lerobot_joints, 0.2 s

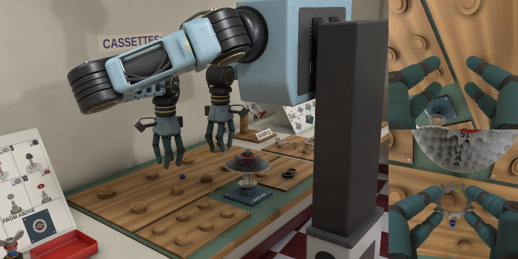R joints 72 32 -99 122 66 -83 -9, 334 -56 144, 1 1 -100, -20 98 0, 28, tips 19 -21 131, 19 23 131, -19 23 131, -19 -22 131. L joints 63 52 -87 126 -115 84 55, 362 149 145, -1 -1 -100, 94 -34 0, 29, tips 19 23 131, 19 -23 131, -19 -23 131, -19 23 131. Torso joints 863. Base. Camera -427 887 530, 66 -71 -27, -74 -67 -4
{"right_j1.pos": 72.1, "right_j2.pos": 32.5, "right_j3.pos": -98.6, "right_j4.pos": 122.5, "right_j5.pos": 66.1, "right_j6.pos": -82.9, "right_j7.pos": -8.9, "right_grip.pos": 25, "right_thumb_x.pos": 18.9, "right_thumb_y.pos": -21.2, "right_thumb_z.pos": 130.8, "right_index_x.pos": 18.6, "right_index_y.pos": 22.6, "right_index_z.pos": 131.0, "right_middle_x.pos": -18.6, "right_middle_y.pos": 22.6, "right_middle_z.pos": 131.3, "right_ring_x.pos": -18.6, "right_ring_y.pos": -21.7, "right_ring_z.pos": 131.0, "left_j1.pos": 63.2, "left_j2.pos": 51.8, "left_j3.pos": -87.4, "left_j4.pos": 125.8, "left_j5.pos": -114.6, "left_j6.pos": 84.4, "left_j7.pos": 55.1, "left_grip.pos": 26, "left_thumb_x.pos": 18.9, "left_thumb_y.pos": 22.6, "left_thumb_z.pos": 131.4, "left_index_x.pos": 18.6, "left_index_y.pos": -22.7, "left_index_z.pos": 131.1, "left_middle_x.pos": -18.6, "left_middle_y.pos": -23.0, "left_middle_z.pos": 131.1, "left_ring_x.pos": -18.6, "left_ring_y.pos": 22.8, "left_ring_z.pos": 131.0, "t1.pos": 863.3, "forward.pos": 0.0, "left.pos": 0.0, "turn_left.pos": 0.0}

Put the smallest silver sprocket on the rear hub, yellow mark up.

{"right_j1.pos": 73.6, "right_j2.pos": 32.8, "right_j3.pos": -97.5, "right_j4.pos": 135.7, "right_j5.pos": 67.9, "right_j6.pos": -88.5, "right_j7.pos": -2.5, "right_grip.pos": 11, "right_thumb_x.pos": 18.6, "right_thumb_y.pos": -12.5, "right_thumb_z.pos": 127.9, "right_index_x.pos": 18.6, "right_index_y.pos": 8.6, "right_index_z.pos": 125.9, "right_middle_x.pos": -18.6, "right_middle_y.pos": 7.6, "right_middle_z.pos": 126.2, "right_ring_x.pos": -18.6, "right_ring_y.pos": -7.8, "right_ring_z.pos": 125.9, "left_j1.pos": 62.3, "left_j2.pos": 54.2, "left_j3.pos": -87.8, "left_j4.pos": 123.4, "left_j5.pos": -115.5, "left_j6.pos": 81.9, "left_j7.pos": 51.2, "left_grip.pos": 26, "left_thumb_x.pos": 18.9, "left_thumb_y.pos": 22.6, "left_thumb_z.pos": 131.4, "left_index_x.pos": 18.6, "left_index_y.pos": -21.9, "left_index_z.pos": 131.0, "left_middle_x.pos": -18.6, "left_middle_y.pos": -23.1, "left_middle_z.pos": 131.0, "left_ring_x.pos": -18.6, "left_ring_y.pos": 22.0, "left_ring_z.pos": 130.9, "t1.pos": 863.2, "forward.pos": 0.0, "left.pos": 0.0, "turn_left.pos": 0.0}
